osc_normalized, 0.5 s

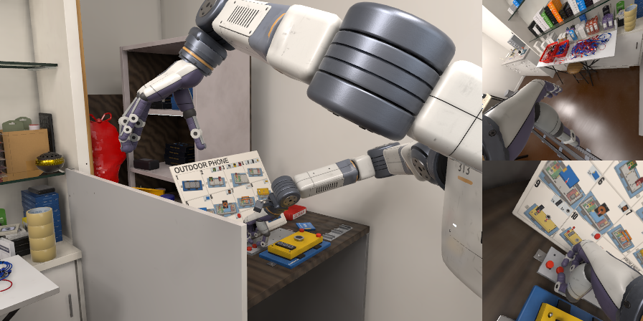R 443 -581 826, 0 0 -100, 72 -69 0, 6, tips 17 31 107, 18 60 109, 6 44 66, -10 42 58, -22 41 52. L 618 -93 1225, 0 0 -100, -100 0 0, 96, tips 15 12 123, 21 -106 124, 4 -106 125, -13 -107 122, -28 -104 102. Base. Camera 498 531 1311, -1 -98 -18, -100 1 -1

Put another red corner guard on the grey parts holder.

[-0.406, -0.021, 0.243, 0.000, 0.000, 0.000, 0.72, 0.000, -0.004, -0.006, -0.001, 0.023, -0.006, 0.000, -0.001, 0.049, 0.002, -0.011, 0.045, 0.004, -0.007, 0.027, 0.000, 0.000, 0.000, 0.000, 0.000, 0.000, -1.00, 0.000, 0.000, 0.000, 0.000, 0.000, 0.000, 0.000, 0.000, 0.000, 0.000, 0.000, 0.000, 0.000, 0.000, 0.000, 0.000, 0.000, 0.000]
